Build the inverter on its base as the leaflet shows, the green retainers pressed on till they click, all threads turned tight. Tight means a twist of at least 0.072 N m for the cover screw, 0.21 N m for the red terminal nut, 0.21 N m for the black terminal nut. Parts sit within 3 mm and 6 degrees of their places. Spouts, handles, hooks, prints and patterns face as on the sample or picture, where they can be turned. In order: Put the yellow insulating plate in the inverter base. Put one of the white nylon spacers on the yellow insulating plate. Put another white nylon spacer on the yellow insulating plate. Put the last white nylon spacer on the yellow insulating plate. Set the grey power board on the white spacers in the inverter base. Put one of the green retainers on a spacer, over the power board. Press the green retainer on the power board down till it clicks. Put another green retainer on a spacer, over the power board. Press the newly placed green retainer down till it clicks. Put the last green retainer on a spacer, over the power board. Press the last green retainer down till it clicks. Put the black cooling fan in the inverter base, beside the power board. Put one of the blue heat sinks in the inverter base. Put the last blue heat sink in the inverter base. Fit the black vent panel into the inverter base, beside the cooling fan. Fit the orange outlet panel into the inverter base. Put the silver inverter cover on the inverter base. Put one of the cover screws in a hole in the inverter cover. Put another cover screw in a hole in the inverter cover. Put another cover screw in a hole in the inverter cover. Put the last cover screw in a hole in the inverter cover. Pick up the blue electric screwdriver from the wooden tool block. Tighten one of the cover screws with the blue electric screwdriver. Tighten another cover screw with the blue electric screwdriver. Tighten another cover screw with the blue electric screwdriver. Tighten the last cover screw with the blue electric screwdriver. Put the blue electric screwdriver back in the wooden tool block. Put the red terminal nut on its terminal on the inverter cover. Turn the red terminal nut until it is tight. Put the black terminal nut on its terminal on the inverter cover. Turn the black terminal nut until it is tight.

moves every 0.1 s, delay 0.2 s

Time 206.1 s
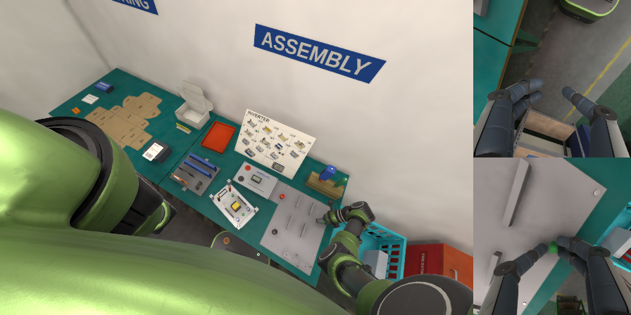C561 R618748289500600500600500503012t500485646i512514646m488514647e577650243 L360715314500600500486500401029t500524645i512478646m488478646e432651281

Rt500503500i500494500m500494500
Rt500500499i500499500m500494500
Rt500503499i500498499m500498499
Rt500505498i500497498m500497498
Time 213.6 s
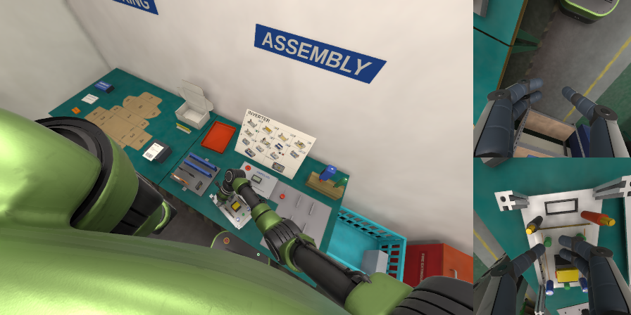C561 R486738317500600500574500567021t500481646i512518646m488518647e537646260 L361715314500600500486500401029t500524645i512478646m488478646e433651281

R502507500
R501508499
R502510499
R502513499
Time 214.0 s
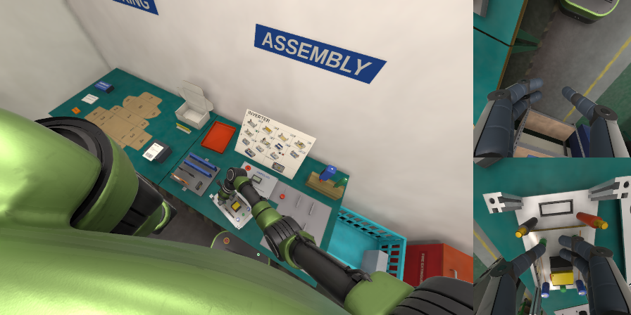C561 R487739318500600500574501567020t500481645i512518646m488518647e537645262 L361715314500600500486500401029t500524645i512478646m488478646e433651281

hold
R503512499t500498502
hold
Rt500497503
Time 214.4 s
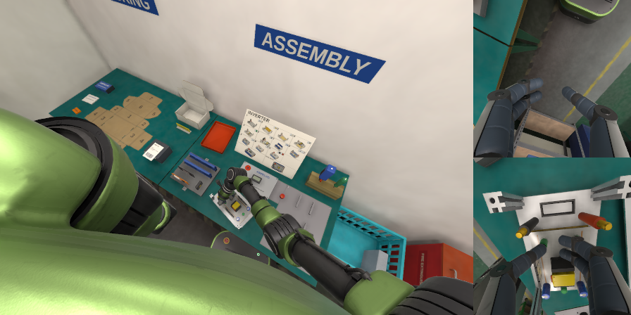C561 R486740319499600499574502567019t500483643i512518646m488518647e536644264 L360715315500600500486500401029t500524645i512478646m488478646e432651282

Rt500497504
Rt500496504
R503510500t500496504 L503500501500499500500
R503503500t500495504 L510501504500496500500
R503494500t500490504i500505500m500505500 L520504508501492501500
R503484499502501499500t500489503 L532507514502488502500
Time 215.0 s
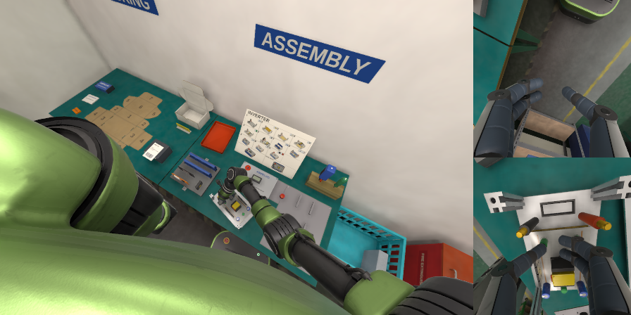C561 R486739319499600498574502567019t500483645i512518646m488518647e536644264 L361715315500600500487500401029t500524645i512478646m488478646e432651282

R507475496501504499500t500489502i500504500m500504500 L541510520505484503500
R521474487501514500500t500498499 L546513527508481505500
R537478478501525500500t500503498 L549515532511478506500
R550484470500535500500t500504497 L552515535513476506500
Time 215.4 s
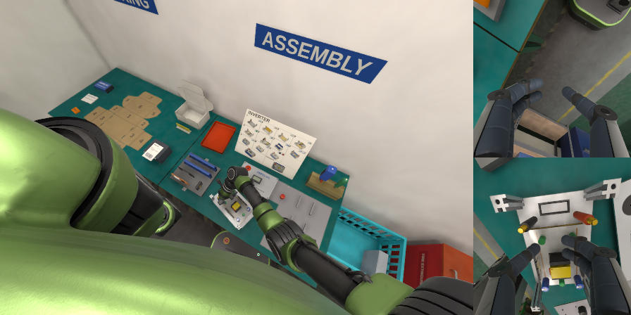C561 R488734318500600500576501565034t500472648i512523646m488523647e538646258 L371718319497600503501503400029t500524645i512478646m488478646e437652279

R556485468500540500500 L555514534512475504500
R559487468500542500500t500501499 L558514531511474500500
R559487468500542500500 L560513527509473497500
R559487468500542500500 L562512521506473495500
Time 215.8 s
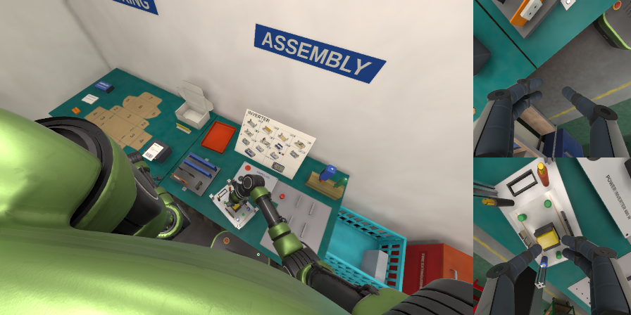C561 R503729310499600500595500532030t500475645i512523646m488523647e550653240 L388723332488598514527517405029t500524645i512478646m488478646e444654276

R559487467500542499500 L565511515503473494500
R559487467500542499500 L566509509500474493500
R559487467500542499500 L567508504497476492500
R559487467500542499500 L566506498494478492500
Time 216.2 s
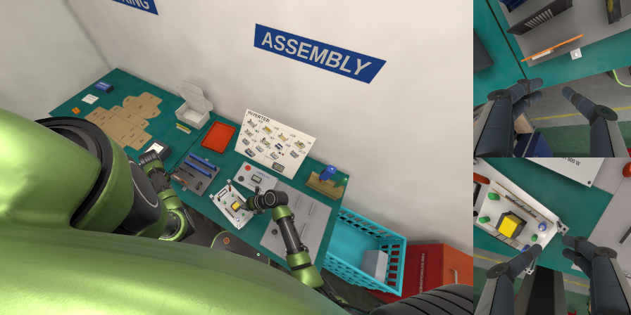C561 R523724299499600500599501484030t500476645i512523646m488523647e558654216 L408727339487598516555520419029t500524645i512478646m488478646e449654272

R558487468501541499500 L564506496492480493500
R558487468501541499500 L558506499494481495500
R557487469500540499500 L549507505498483497500
R552489471500537499500 L538507508500486498500
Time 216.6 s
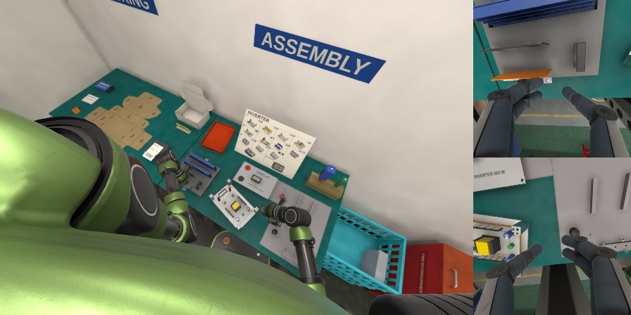C561 R542720289499600500580501440030t500476645i512523646m488523647e555649196 L430730339491599506575511435029t500524645i512478646m488478646e451654268

R545491475500532499500 L527505507501489499500
R535493481500525499500 L515503505
R525495486500518499500
R515497492500511499500
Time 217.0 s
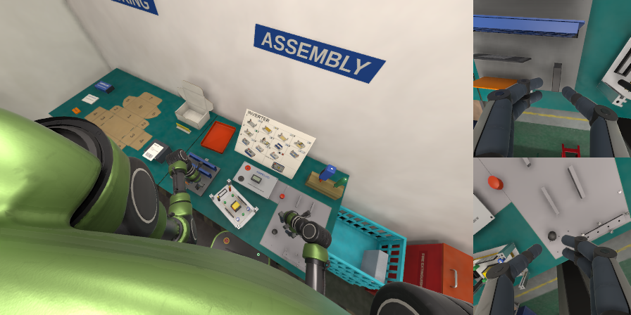C561 R559716280499600501549501413030t500476645i512523646m488523647e542644185 L442732341492600504585509448029t500524645i512478646m488478646e452654267

L501500500
R503500498
hold
hold
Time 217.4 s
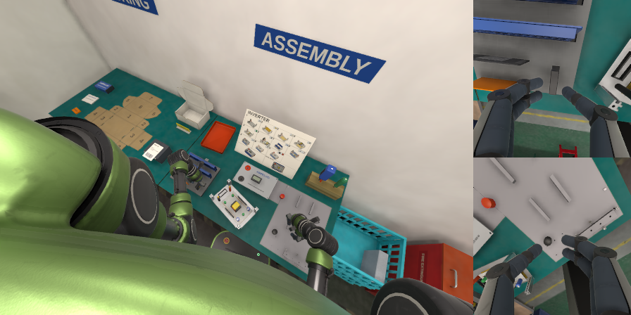C561 R564715277500600501537501407030t500476645i512523646m488523647e536642184 L443732341492600504585509449029t500524645i512478646m488478646e452654266

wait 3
L499500500
R500501500
hold
hold
R500500499
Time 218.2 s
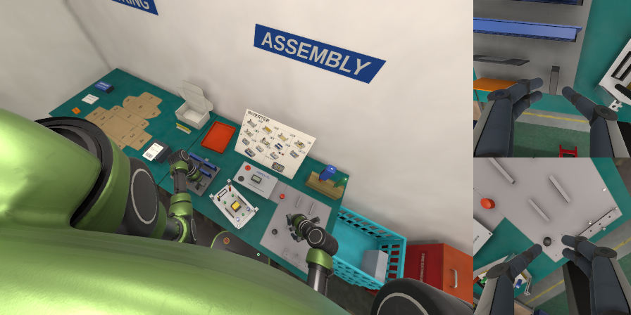C561 R564715277500600501537500407030t500476645i512523646m488523647e536642183 L443732341492600504585509449029t500524645i512478646m488478646e452654267

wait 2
L500504499
L500512499t500499500
L500519499501499500500t500497499i500501500m500501500
L500522499t500491497i500506498m500506498
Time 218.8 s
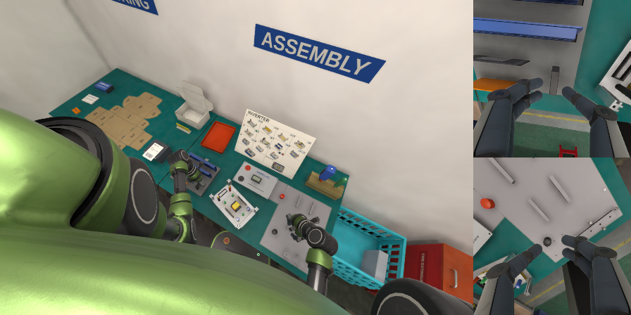C561 R564715277500600501537500407030t500476645i512523646m488523647e536642184 L443732341492600504585509449029t500524645i512478646m488478646e452654267

L500520498t500497499i500502500m500502500
L500516499500500500500t500492498i500506499m500506499
L500511499t500500501i500500501m500500501
Lt500494499i500505499m500505499
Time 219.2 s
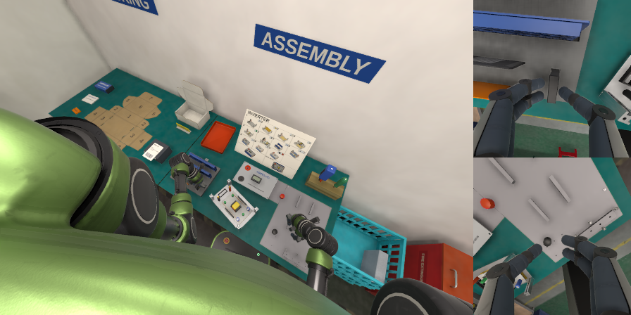C561 R564715277500600501537500407030t500476645i512523646m488523647e536642183 L443739341492600505586509450020t500518644i512481645m488481645e452654268

Lt500505502i500497501m500497501
Lt500503502i500498501m500498501
Lt500499502i500502501m500502501
hold
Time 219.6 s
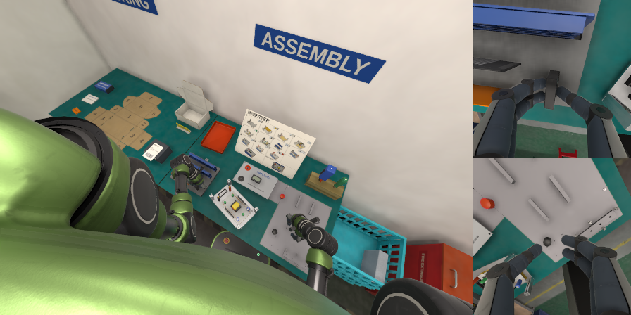C561 R564715277500600500537500407030t500476645i512523646m488523647e536642183 L443742341492600505586509449015t500515644i512483645m488483645e452654269

Lt500495500i500505500m500505500
Lt500494500i500505500m500505500
Lt500499500i500505500m500502500
Lt500494497i500504498m500504498
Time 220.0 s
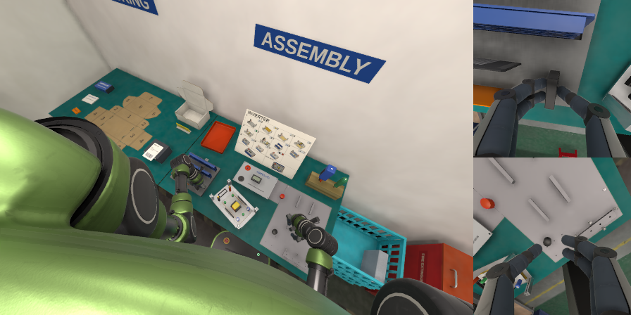C561 R564715277500600501537500407030t500476645i512523646m488523647e536642183 L443742341492600505586509449014t500515646i512485647m488484647e452654269

Lt500486493i500509496m500510496
Lt500479489i500514493m500515493
Lt500479489i500515493m500515493
Lt500480490i500516493m500516493
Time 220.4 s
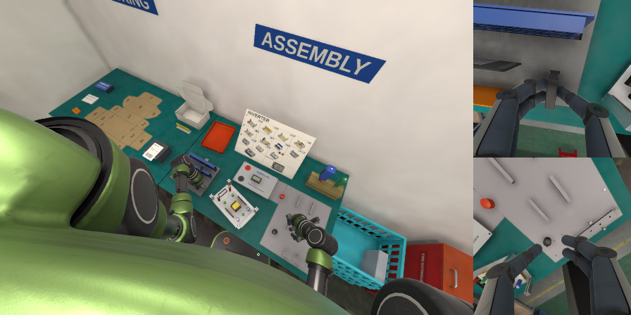C561 R564715277500600501537500407030t500476645i512523646m488523647e536642183 L443742341492600505586509449011t500514645i512486646m488486646e452654269

Lt500481491
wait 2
L500491500
L500481500
L500472499
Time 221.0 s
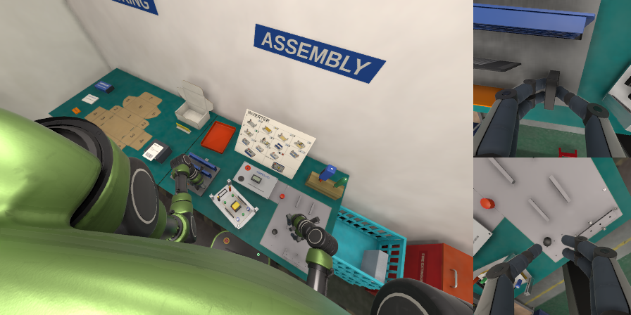C561 R564715277500600501537500407030t500476645i512523646m488523647e536642183 L443742341492600505586509449009t500512644i512486646m488486646e452654269

L503469498
L513476495500503500500
L527487492500506500500
L542499488501509500500
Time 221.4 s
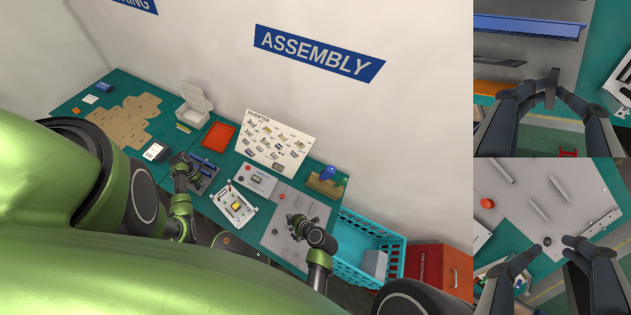C561 R564715277500600500537500407030t500476645i512523646m488523647e536642183 L443734341492600505586509449009t500512644i512486646m488486646e452654267

L552506484501511501500
L557510482501512501500
L557511482501512501500
L552511483501511500500
